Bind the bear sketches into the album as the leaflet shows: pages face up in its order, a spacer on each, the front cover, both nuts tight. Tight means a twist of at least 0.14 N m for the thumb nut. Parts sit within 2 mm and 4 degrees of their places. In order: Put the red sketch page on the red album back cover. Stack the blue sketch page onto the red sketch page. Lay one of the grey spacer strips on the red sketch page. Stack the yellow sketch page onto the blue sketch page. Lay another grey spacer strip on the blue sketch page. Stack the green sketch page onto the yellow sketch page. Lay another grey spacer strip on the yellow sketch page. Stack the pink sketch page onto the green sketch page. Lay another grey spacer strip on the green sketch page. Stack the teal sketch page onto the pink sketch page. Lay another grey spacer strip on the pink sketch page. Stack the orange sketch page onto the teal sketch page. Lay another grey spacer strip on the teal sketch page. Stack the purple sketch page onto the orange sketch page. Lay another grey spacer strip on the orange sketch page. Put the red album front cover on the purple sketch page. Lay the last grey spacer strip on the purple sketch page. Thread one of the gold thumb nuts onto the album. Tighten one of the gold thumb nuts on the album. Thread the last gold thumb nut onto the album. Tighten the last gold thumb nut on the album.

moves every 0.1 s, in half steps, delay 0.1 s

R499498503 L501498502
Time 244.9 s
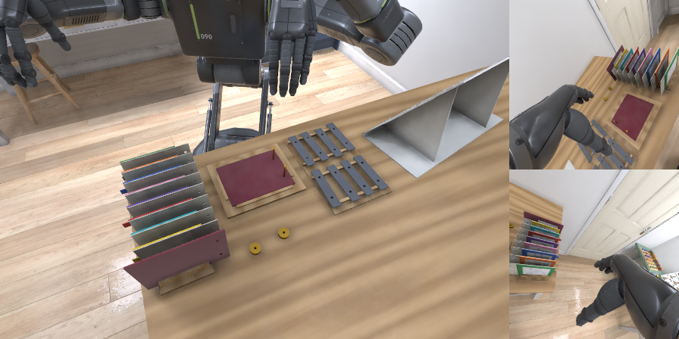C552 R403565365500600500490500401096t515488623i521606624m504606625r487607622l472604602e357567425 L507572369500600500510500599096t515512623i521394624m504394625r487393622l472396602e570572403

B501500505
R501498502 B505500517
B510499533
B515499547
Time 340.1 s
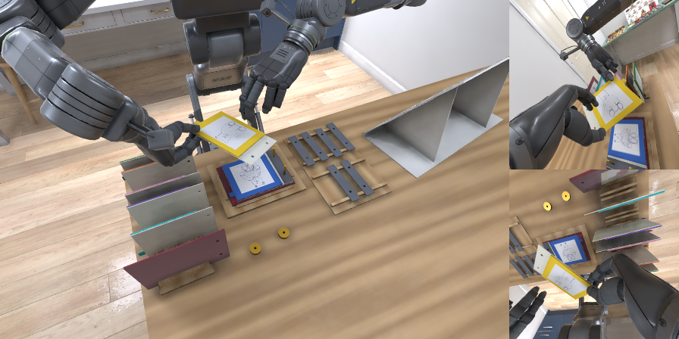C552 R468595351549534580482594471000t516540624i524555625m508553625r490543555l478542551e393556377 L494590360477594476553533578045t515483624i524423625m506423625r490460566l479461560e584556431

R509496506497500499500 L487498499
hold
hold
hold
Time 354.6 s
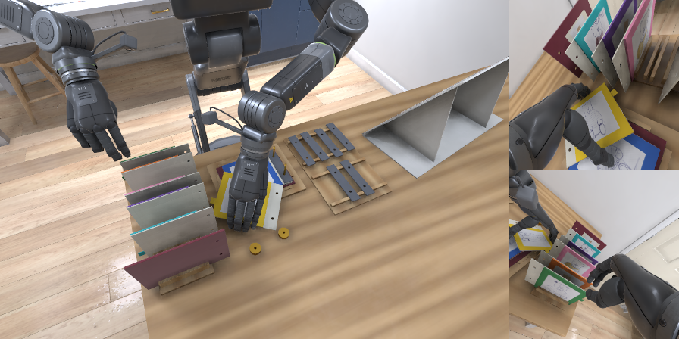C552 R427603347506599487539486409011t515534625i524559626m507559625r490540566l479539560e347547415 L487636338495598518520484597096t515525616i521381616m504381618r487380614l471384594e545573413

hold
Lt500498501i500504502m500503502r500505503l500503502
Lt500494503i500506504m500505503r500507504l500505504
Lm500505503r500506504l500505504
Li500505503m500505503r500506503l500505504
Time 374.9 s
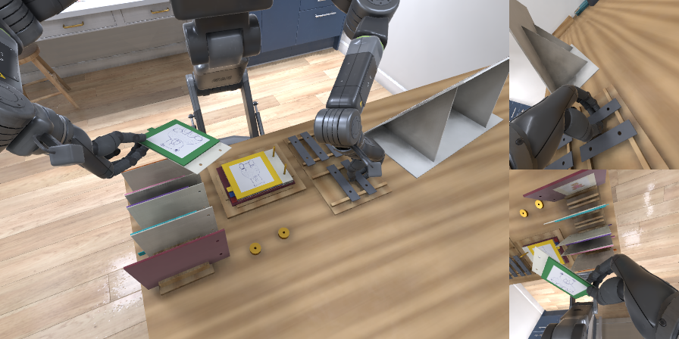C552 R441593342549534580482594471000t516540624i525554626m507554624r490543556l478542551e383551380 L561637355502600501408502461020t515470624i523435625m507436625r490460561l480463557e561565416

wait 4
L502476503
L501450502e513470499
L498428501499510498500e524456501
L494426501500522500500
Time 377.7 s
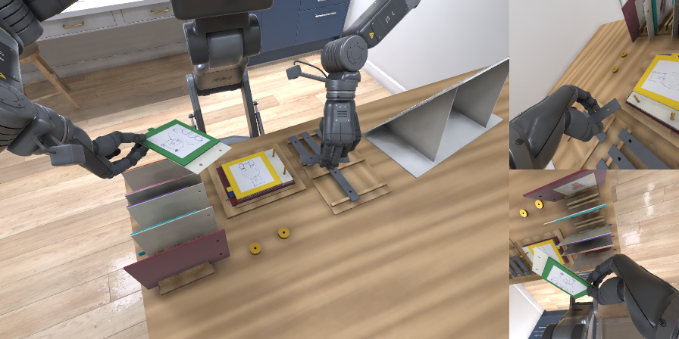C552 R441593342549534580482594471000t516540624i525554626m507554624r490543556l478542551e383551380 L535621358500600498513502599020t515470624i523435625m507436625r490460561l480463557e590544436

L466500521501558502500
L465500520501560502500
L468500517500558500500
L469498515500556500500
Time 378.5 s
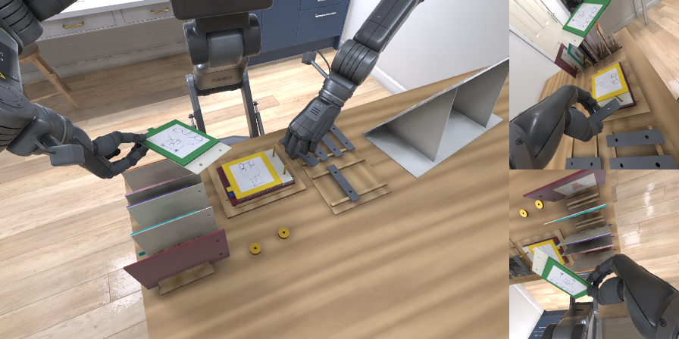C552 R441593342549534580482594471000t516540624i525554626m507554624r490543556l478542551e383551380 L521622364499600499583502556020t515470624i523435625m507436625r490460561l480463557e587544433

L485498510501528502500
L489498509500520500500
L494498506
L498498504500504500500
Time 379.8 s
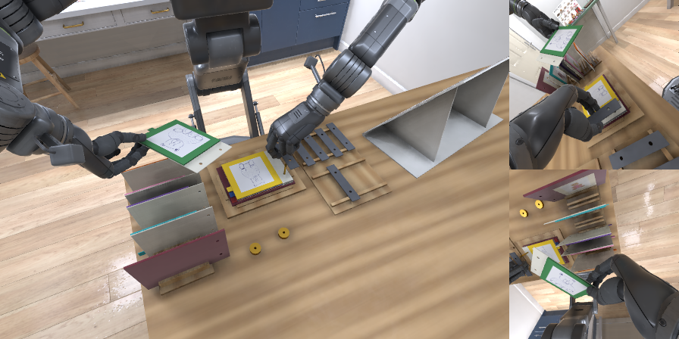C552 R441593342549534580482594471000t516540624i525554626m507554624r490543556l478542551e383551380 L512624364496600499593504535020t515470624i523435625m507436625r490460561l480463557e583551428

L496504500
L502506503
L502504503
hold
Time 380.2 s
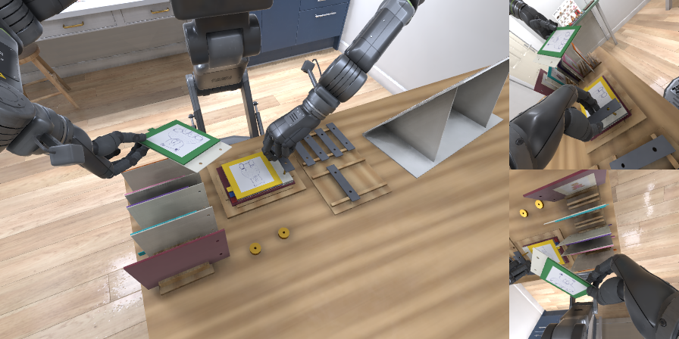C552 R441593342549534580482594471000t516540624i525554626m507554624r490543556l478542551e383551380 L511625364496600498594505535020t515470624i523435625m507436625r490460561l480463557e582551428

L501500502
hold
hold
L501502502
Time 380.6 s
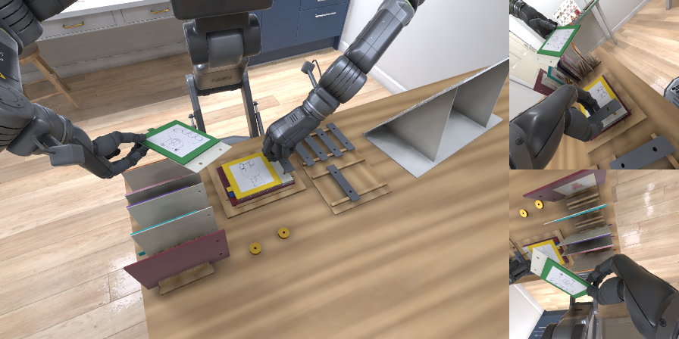C552 R441593342549534580482594471000t516540624i525554626m507554624r490543556l478542551e383551380 L511626364496600498594505535020t515470624i523435625m507436625r490460561l480463557e582552428

L501506502
L501506502
hold
L501500502
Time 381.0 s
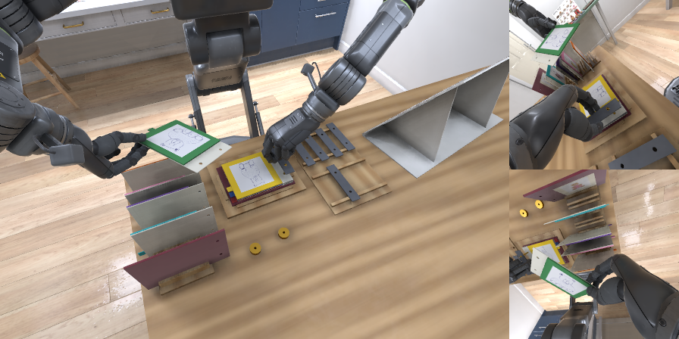C552 R441593342549534580482594471000t516540624i525554626m507554624r490543556l478542551e383551380 L511627363496600498594505535020t515470624i523435625m507436625r490460561l480463557e582552428

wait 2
L502498503
hold
L500498504
hold
L499498503
hold
L501498502
L501500502
Rt503524490m498490495
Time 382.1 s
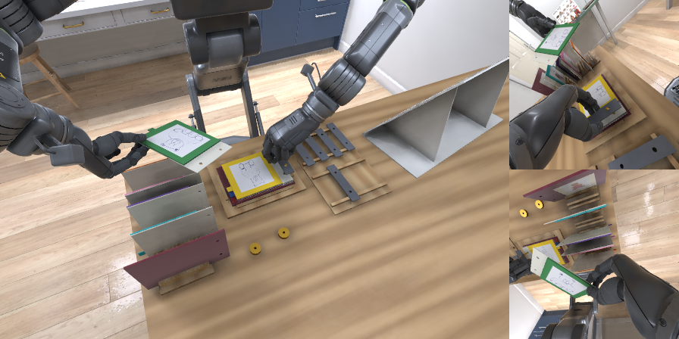C552 R441593342549534580482594471000t516540624i525554626m507554624r490543556l478542551e383551380 L511627364496600498594505535020t515470624i523435625m507436625r490460561l480463557e582553428

hold
hold
L502504503
L502510503
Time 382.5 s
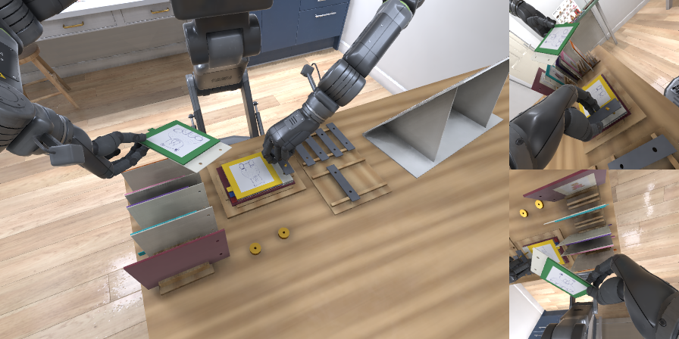C552 R441593342549534580482594471000t516540624i525554626m506554625r490543556l478542551e383551380 L511627364496600498594505535020t515470624i523435625m507436625r490460561l480463557e581553428

L501514502
L499514503
L499512503
L501508502
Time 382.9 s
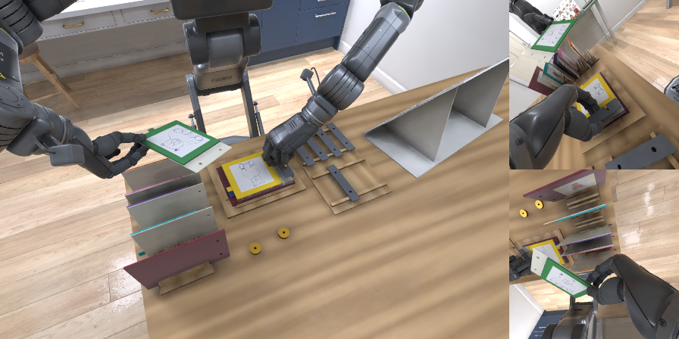C552 R441593342549534580482594471000t516540624i525554626m506554625r490543556l478542551e383551380 L511631364496600498594505535020t515470624i523435625m507436625r490460561l480463557e581555427

hold
hold
hold
Lt500494499i500502500m500503499l500501500
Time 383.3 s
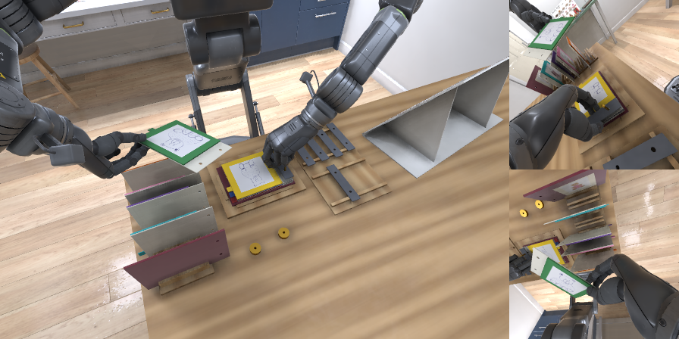C552 R441593342549534580482594471000t516540624i525554626m506554625r490543556l478542551e383551380 L511632364496600498594505535020t515470624i523435625m507436625r490460561l480463557e581556427

Lt499500500i500501500m500501500l500500501
Rt503524489m499491495 Lt500501500i500499500m500499500l500499500
Lt500501500i500498500m500498500l500499500
L502496503t500502500i500497500m500497500
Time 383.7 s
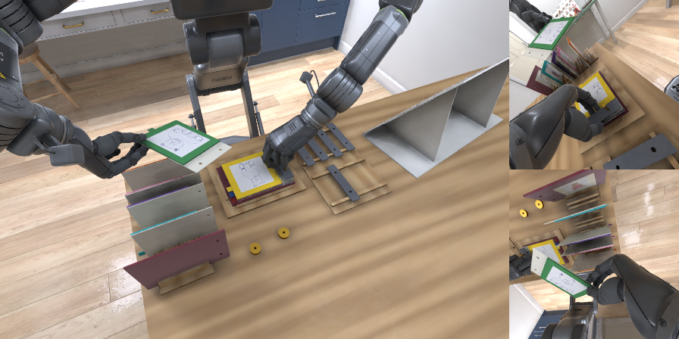C552 R441593342549534580482594471000t516540624i525554626m505554625r490543556l478542551e383551380 L511632364496600498594505535023t515472624i523434625m507434626r490460561l480463557e581556427

L502492503t500502500i500497500m500497500l501500500
L501466502t500508500i500492500m500491500r500500502l500499501
R505496504i496488495m500492496 L499436503498496501500t500510500i500492500m500491500e512458504
R524498511 L494404506495482508500r500500502e523438514
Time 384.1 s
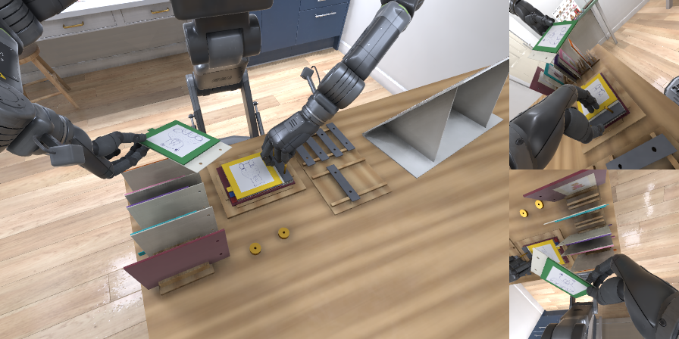C552 R441593342549534580482594471000t516540624i525554626m505554625r490543556l478542551e383551380 L511625364496600497593505536038t515479624i523426625m507426626r490460562l479463557e582551428

R545502519 L488388507492468514500r500500502l500499501e533422527
R556502522 L486394508492462517500r500500502e525420525
R556502522 L485412507493464516500r500500502l500499501e515422521
R555500520499502498500 L483418503493466516500r500500502
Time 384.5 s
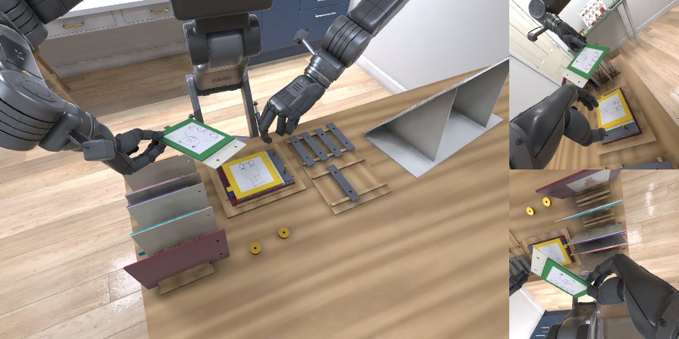C552 R452593346549535580482594471000t516540624i525554626m506554625r490543556l478542551e386553379 L508603364487598489580517557045t515483624i523424625m507423626r490460565l479462559e587534433

R549504519 L475440501495468515500l500499501e493442504
R546498516 L462454496494472513500e496484498
R541502517e513500499 L455470493496476512500e498536489
R541504517e518510496 L459476490496474512500
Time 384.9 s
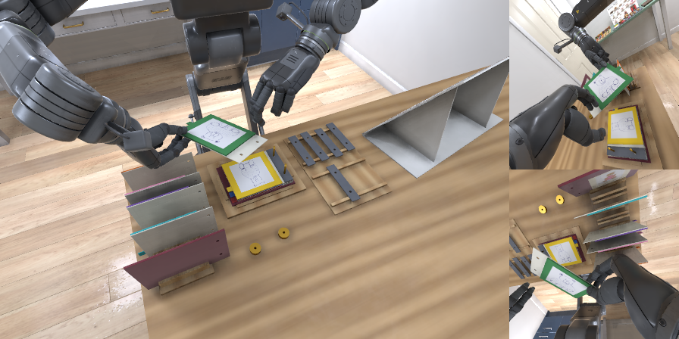C552 R461595349550534580482594471000t516540624i525554626m506554625r490543556l478542551e389554378 L501593363480596482565527571045t515483624i523424625m507423626r490460566l479461560e587530433

R542498514e522506493 L454478484493474511500
R541500517e522504493 L448486481493476511500e478570472
R526500512 L460494485495484508500
R511498507t502523490i496487494m500491496 L482496494
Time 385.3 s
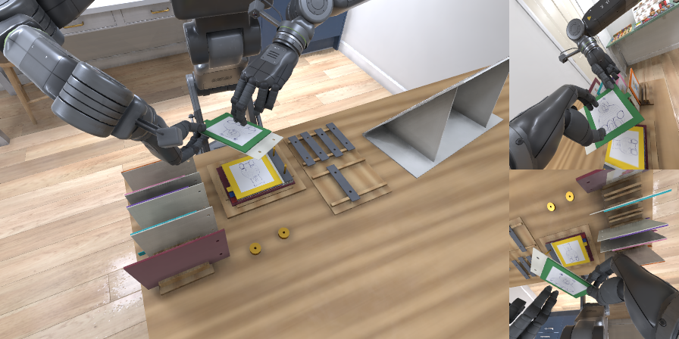C552 R469595352550534580482594471000t516540624i525554626m506554625r490543556l478542551e393555377 L491590359477594475550533580045t515483624i523424625m507423626r490460566l479461560e583543428

hold
hold
hold
Lt500503501i500495500m499498500
Lt500518501i500479498m499487499r500501506l500501503
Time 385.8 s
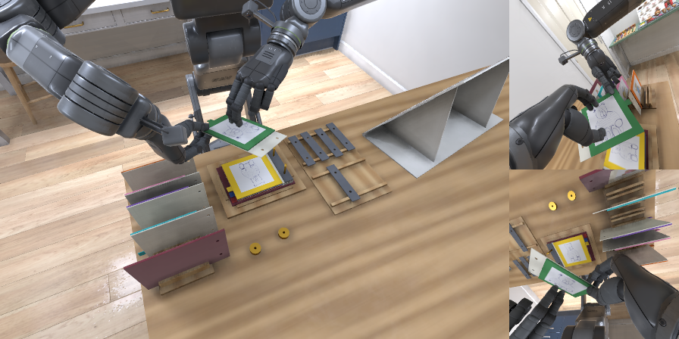C552 R470595352550534580482594471000t515540624i525553625m506554625r490543556l478542551e393555377 L490590359477594475550534580045t515483624i523423625m507423626r490460566l479461560e583543428

Lt499535495i499466493m499474496r497485534l500498522
Lt500543485i498460486m498459488r495446547l496472543
Lt500534481i498468484m498464486r496418530l490431532
Lr500429502l491420499
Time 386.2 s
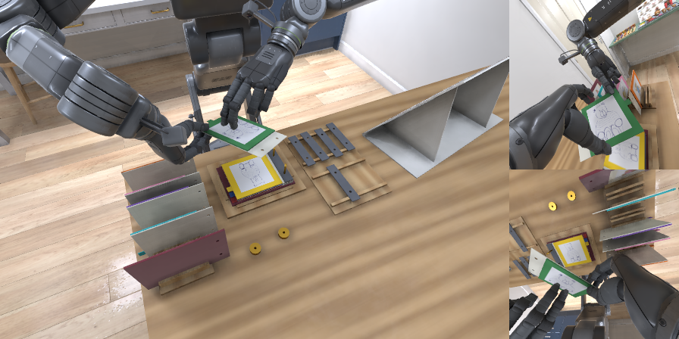C552 R470595352550534580482594471000t515540624i525553625m506554625r490543556l478542551e393555377 L490590359477594475550534580096t515525617i522382615m505387618r486426613l476446598e583543428

L501498502m499488492l494450483
Lm500494496r502486492l500480484
Rt503523490m499490495 Lt500499501i500502502m500500501r501498500l502497497
L498510497t500494506i500508506m500508507r500507506l503502502
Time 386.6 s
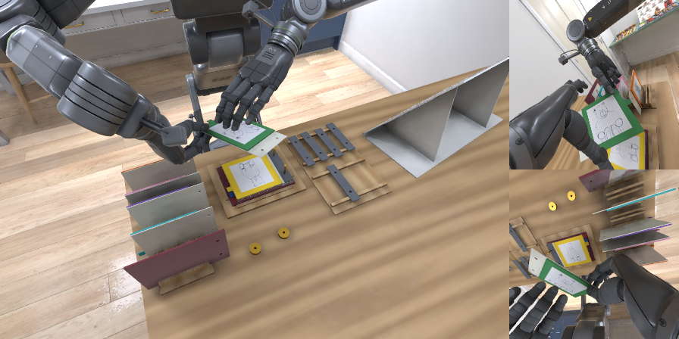C552 R469595352550534580482594471000t515540624i525553625m506554625r490543556l478542551e393555377 L491590359477594475550534580096t515536606i521371608m504370608r488371605l469378587e583543428

L496524490501500497500t500488510i500511509m500511509r500511509
L494532487501500494500t500495505i500502501m500501500r500505504l501504504
L493530488t500503498i500501501m500500499r500501501l500502502
L495528492t500501499i500503502m500503502r500502501l500503503
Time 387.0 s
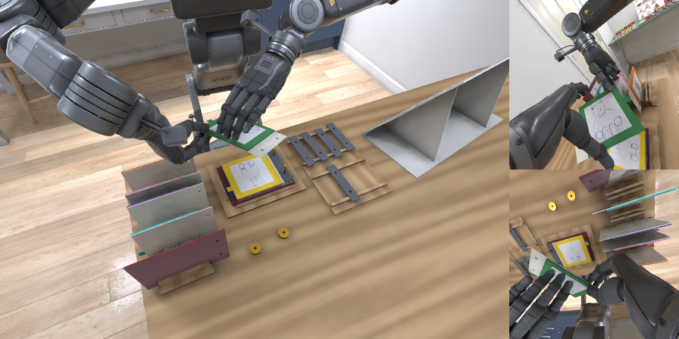C552 R469595352550534580482594471000t515540624i525553625m506554625r490543556l478542551e393555377 L490596356479595475551532580096t515528614i521378614m504377614r488379613l471382591e580546425

L495526496500500500500t500498501m500504504r500502502
L497518499t500496502m500504503
Lt500496502
Lt500499500
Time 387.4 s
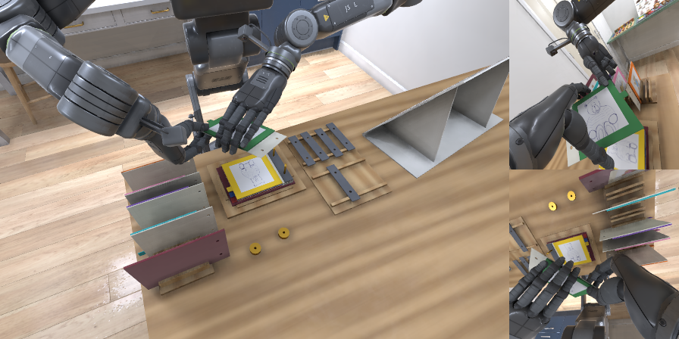C552 R470595352550534580482594471000t515540624i525553625m506554625r490543556l478542551e393555377 L489601355479595476551532580096t515527614i521382616m504381618r488381614l471384593e579550425

L501498502t500496502i500504502m500502501
Lt500498502i500501501m500501501r500501501l501501501
Lt500493505i500506504m500506504r500507504l501506505
R501498502 Lt500491506i500508505m500507505r500506504l500508507
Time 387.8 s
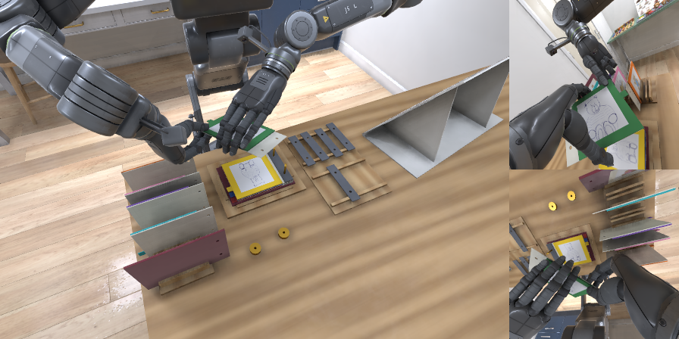C552 R469595352550534580482594471000t515540624i525553625m506554625r490543556l478542551e393555377 L489601355479595476551532580096t515522618i521385618m504384620r488383616l472386595e579550425

Lt500497501i500501500m500501500r500505503l500505504
Lt500495501i500502500m500500499r500503502l500503502
Lt500492502i500504501m500500499
hold
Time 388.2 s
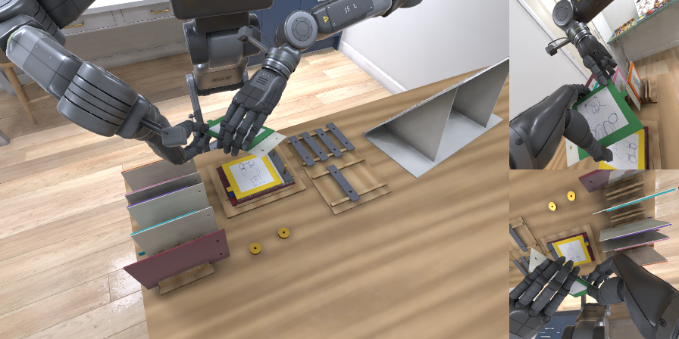C552 R469595352550534580482594471000t516540624i525553625m506554625r490543556l478542551e393555377 L489601355479595476551532580096t514517620i521387620m504387621r488389620l472394601e579550425

Lt501494502i500506503m500503501r500503501l499500500
Lt501494502r500504501
Lt501493502i500507503m500502501
Lt500493502r500502501l500499500
Lm500501501
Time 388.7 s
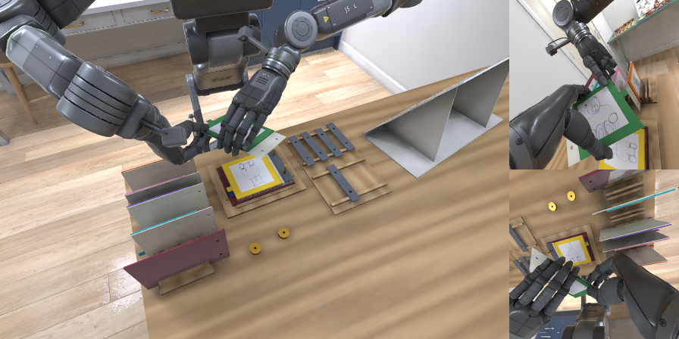C552 R469595351550534580482594471000t516540624i525554625m506554625r490543556l478542551e393555377 L489601355479595476551532580096t515515621i521387620m504390622r488390620l472395602e579550425

Lt499494501
Lm500502501r500504501
Lt499496501i500505502m500498500
Lm500497500
Lt500496501m500496499r500503501
Lm500497500
hold
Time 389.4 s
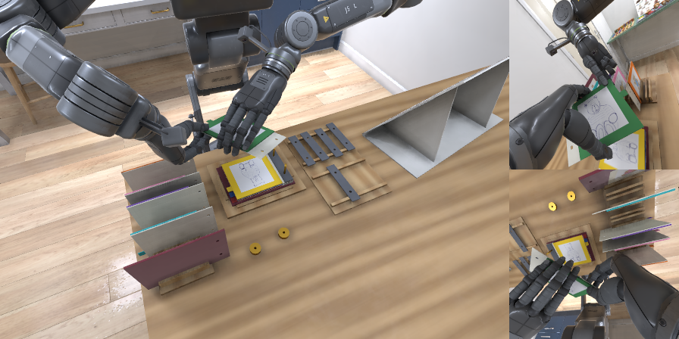C552 R469595351550534580482594471000t516540624i525554625m506554625r490543556l478542551e393555377 L489601355479595476551532580096t515515621i521387620m504385623r488390620l472395602e579550425

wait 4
Rt502515494i497491497m499493497
Rt500504499i499498499m500498499
Rt500499500i500501500m500501500
R497496499t500499500i500502500m500502500 L501496502
R485488479496498500500t500499500i500502500m500502500
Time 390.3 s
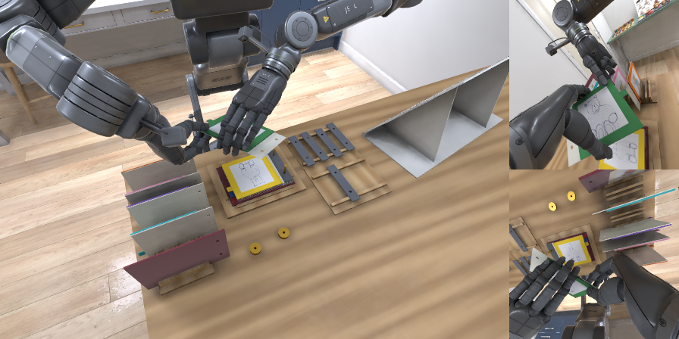C552 R469595351550534580482594471003t515538625i525555626m506555625r490543556l478542551e393555377 L489601355479595476551532580096t515515621i521387620m504385623r488390620l472395602e579550425

R469480458489494502500t500498500i500502500m500502500 L501498502502498499500
R462480455475484501500t500497500i500503500m500503500 L502504503503492498500
R462486465459476502500m500502500r500499502l500498504 L504510502504486500500
R462490474450472503500i499502500r500498506l500499503 L505516504507478500500
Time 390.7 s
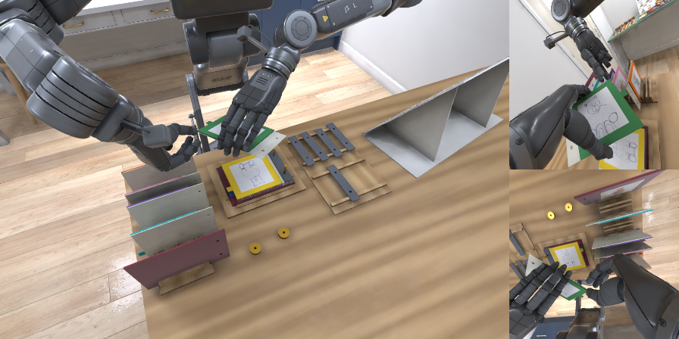C552 R463592343543545578484589457008t515535625i525558626m506558625r490543556l478542551e392550376 L489602355481595477548530583096t516515621i521387620m504385623r488390620l472395602e578551424

R466492479448472504500r500499504l501498505 L508520505509470499500
R468494482448472504500l501500503 L509528504512464500500e481524488
R466496483448470504500r500500502l500500503 L511532503513458499500
R466496483448470504500l500500502 L511534503515456498500
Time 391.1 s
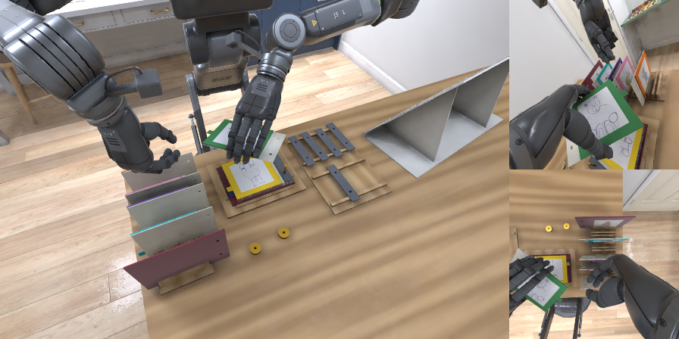C552 R454593338526573563495566425010t515535625i524559626m506559625r490541561l479540556e383547380 L491607355486597480527523593096t516515621i521387620m504386623r488390620l472395602e575557422

R466496483448472504500r500500502 L511532503515456498500
R466496483448472504500r500500502l501500502 L511534503515456498500
R465498486448472504500r500500502 L511534503513458499500e465518482
R465498486447470502500l500500501 L511532503513460499500
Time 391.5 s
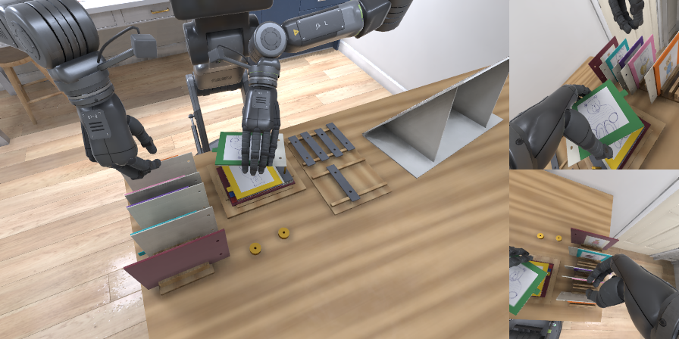C552 R446593332512593534512533406010t515534625i524559626m506559625r490541564l479540559e371547387 L493615356492599488495512599096t516515621i521387620m504386623r488390620l472395602e567562419

R465500486450470503500r500499501l500499501 L511528503513462499500
R465508486450472503500r500499501 L511524503512468500500
R468520487453474504500 L508520502509474499500
R477538493466482502500 L507514503506480499500
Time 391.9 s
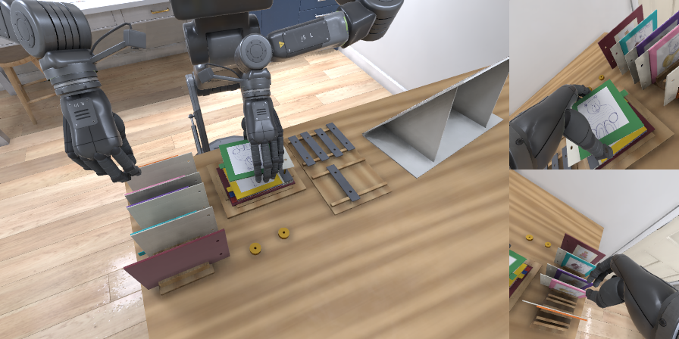C552 R438595327506600500532498405010t515534625i524559626m506559625r490540565l478539560e360548396 L495621356495600495470503595096t516515621i521387620m504386623r488390620l472395602e561566417

R489548497481488500500 L504508502504486500500
R497532499 L504502502
hold
hold
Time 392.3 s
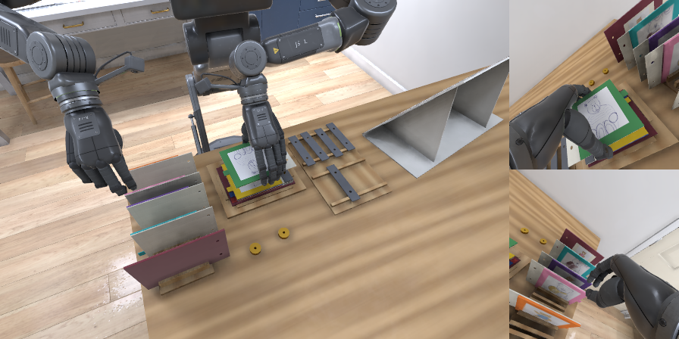C552 R435603326506599488539486409010t515534625i524559626m506559625r490540566l478539560e358551399 L496623356495600498462500592096t516515621i521387620m504386623r488390620l472395602e560567416

L501498502
R500500504 L501500502
R498512504498500501500 L499508506499502503500
R498526504 L499518510498504504500
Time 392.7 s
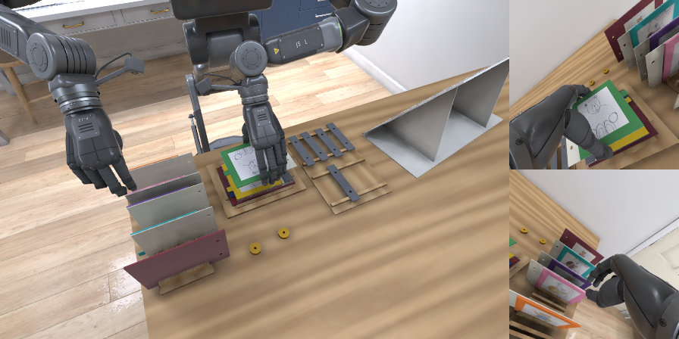C552 R435603326506599488539486409010t515534625i524559626m506559625r490540566l478539560e358551399 L496624356495600498462500593096t516515621i521387620m504386623r488390620l472395602e560567417

R498530504 L501518509
R500526504e502502499 L501512506
R501522502 L501508502
R501516502 L501508502
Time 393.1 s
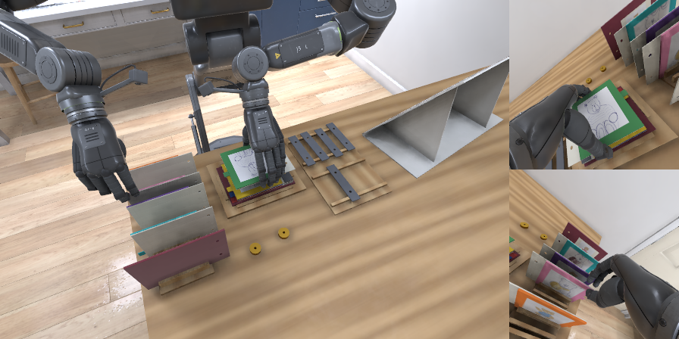C552 R435609326505599487539486409010t515534625i524559626m506559625r490540566l478539560e358552399 L496627357494600497464501593096t516515621i521387620m504386623r488390620l472395602e561569418

R501510502
L499500503
Le499494498
hold
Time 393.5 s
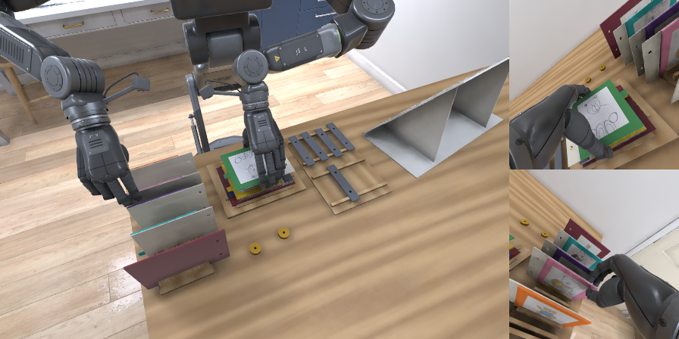C552 R435612326505599487539486409010t515534625i524559626m506559625r490540566l478539560e358553399 L496629357494600497464501593096t516515621i521387620m504386623r488390620l472395602e560569418

hold
L501502502
L501504502
L502506503498500501500
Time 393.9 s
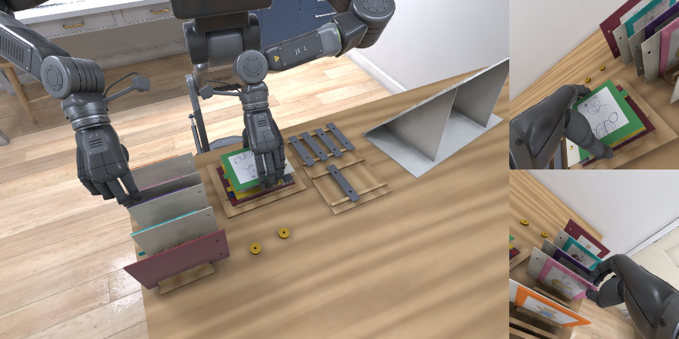C552 R435612326505599487539486409010t515534625i524559626m506559625r490540566l478539560e359553399 L496629357494600497464501593096t516515621i521387620m504386623r488390620l472395602e560569418

L502508503
hold
hold
hold
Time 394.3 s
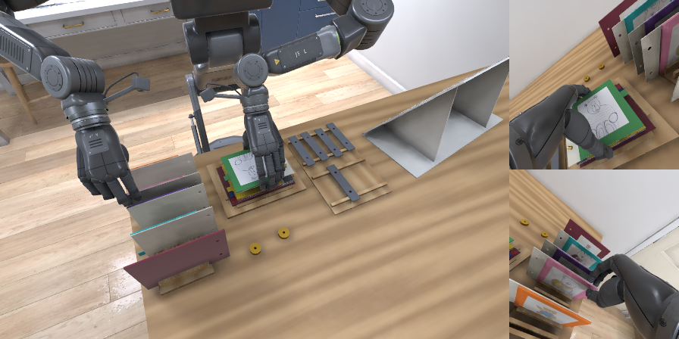C552 R435612326505599487539486409010t515534625i524559626m506559625r490540566l478539560e359553399 L496631357493600496464501593096t516515621i521387620m504386623r488390620l472395602e560570418

hold
Rt500506500i500494500m500495500 L501502502
L501506502
Rt500506500i500493500m500495500 L501508502
Rt500502499i499498499m500499499 L501508502
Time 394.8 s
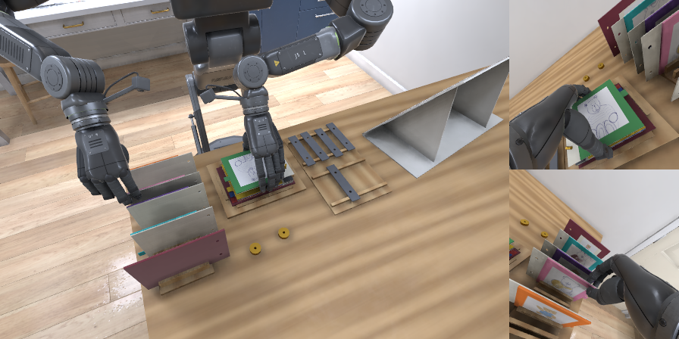C552 R435611326505599487539486409002t515538625i524555626m506555626r490540566l478539560e359553399 L496632357493600496464501593096t516515621i521387620m504386623r488390620l472395602e560571418

Rt501512495i498494497m500496497r500500499l501501498 L501508502
Rt502522491i497491495m499492495r500500497l501500497 L501504502
Rt503526488i497487494m499489494l501500497
Rr500500497l501500497
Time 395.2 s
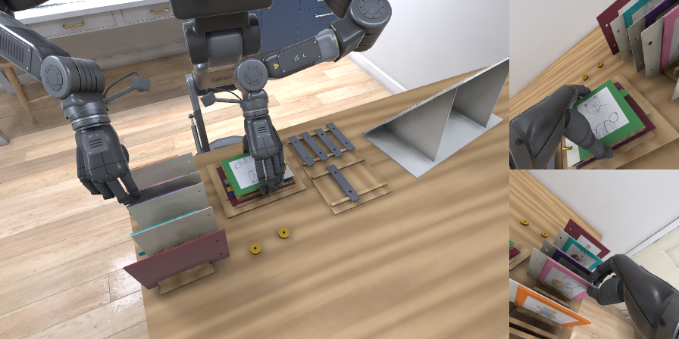C552 R435612326505599487539486409000t515540624i523554625m506555625r490540563l479539557e359553399 L496633357493600496464501593096t516515621i521387620m504386623r488390620l472395602e560572418

Rt503524489r500500497
Rl500500498
Rr500500497l500500498
R502494503 Lt499497501i500504502m500499500r500502501
R503480501507500503500r500501497l500501498 Lt500499500i500501500r500501500
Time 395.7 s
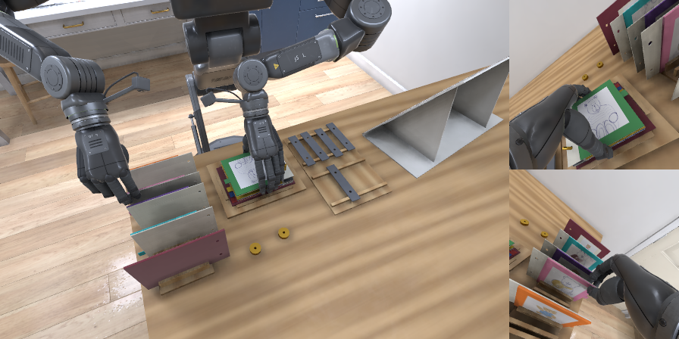C552 R435612326505599487539486409000t515540624i523554625m506555625r490540559l479539554e359553399 L496633357493600496464501593096t516515621i521387620m504385623r488390620l472395602e560572418

R502460499513500506500 Lt500501500i500500499r500499500
R503430498517500508500 Lt500501499i500499499m500499499r500499499l500498499
R504404500517500508500r500501499l500501499 Lt500502499i500498499m500498498r500498499l500497498
R503386501 Lt500502498i500497498m500497497r500497498l500497498
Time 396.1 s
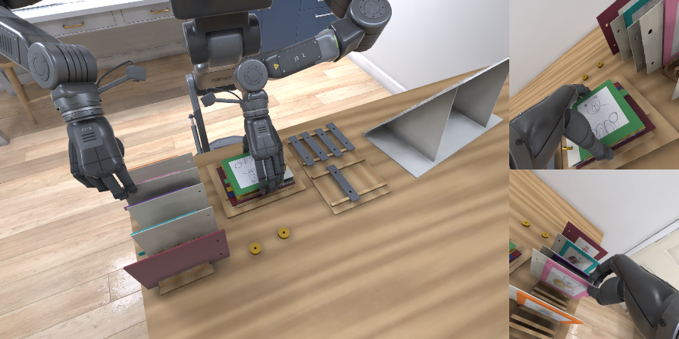C552 R435601326501600497539496408000t515540624i523554625m506554624r490541557l479540552e361548395 L496634357493600496464501593096t516517620i521385619m504384622r487388619l472393601e560572419

R502382503 L502494503t500504497i500495496m500494495r500493495l500494495
R500402504r499501499l500501499 L500474504t503510495i500492494m500492493r500493494l499488490
R502432503 L499452503t501508496i500495497m500495496r500492494
R501464502 L501444502t498506497e507468489
